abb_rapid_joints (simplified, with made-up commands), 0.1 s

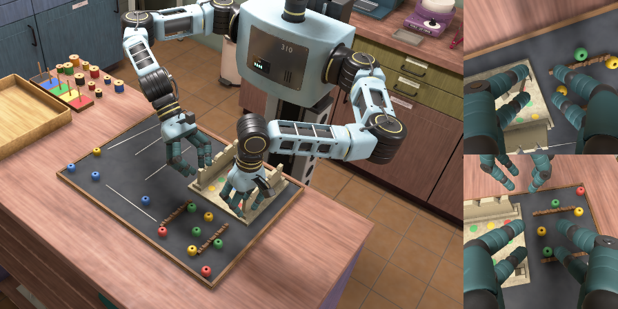R joints 90 30 -87 89 -70 50 -118, 532 56 156, 12 71 -69, 99 -16 0, 32, tips 18 -25 131, 19 24 131, -19 24 131, -19 -24 131. L joints 90 42 -83 89 -90 97 29, 521 196 113, 0 0 -100, 95 -31 0, 26, tips 19 21 131, 19 -21 131, -19 -21 131, -19 21 131. Torso joints 686. Base. Camera 1174 576 949, -62 -41 -67, -61 79 8
T_ROB_R: MoveAbsJ [89.9,30.0,-87.3,89.3,-70.3,49.9,-118.3], v10, fine, tool0;
T_ROB_R: g_MoveTo 32.5;
T_ROB_R: Set_thumb [18.4,-24.6,131.4];
T_ROB_R: Set_index [18.6,24.1,130.7];
T_ROB_R: Set_middle [-18.6,24.0,130.8];
T_ROB_R: Set_ring [-18.6,-24.4,130.9];
T_ROB_L: MoveAbsJ [90.2,42.0,-83.2,89.3,-89.7,96.8,29.2], v10, fine, tool0;
T_ROB_L: g_MoveTo 25.6;
T_ROB_L: Set_thumb [18.5,21.0,130.6];
T_ROB_L: Set_index [18.6,-20.8,131.0];
T_ROB_L: Set_middle [-18.6,-20.6,131.0];
T_ROB_L: Set_ring [-18.6,20.9,131.0];
Set_torso [686.1];
Set_base [0.0,0.0,0.0];

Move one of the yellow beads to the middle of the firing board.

T_ROB_R: MoveAbsJ [87.3,19.7,-86.0,77.3,-67.9,53.1,-126.7], v500, fine, tool0;
T_ROB_R: Set_thumb [18.4,-24.6,131.7];
T_ROB_R: Set_index [18.6,23.8,130.9];
T_ROB_R: Set_middle [-18.6,23.7,131.0];
T_ROB_R: Set_ring [-18.6,-24.8,130.9];
T_ROB_L: MoveAbsJ [89.8,41.6,-83.6,80.9,-91.4,95.8,35.5], v400, fine, tool0;
T_ROB_L: g_MoveTo 25.8;
T_ROB_L: Set_thumb [18.5,21.6,130.4];
T_ROB_L: Set_index [18.6,-21.1,131.0];
T_ROB_L: Set_middle [-18.6,-20.7,131.2];
T_ROB_L: Set_ring [-18.6,21.0,131.0];
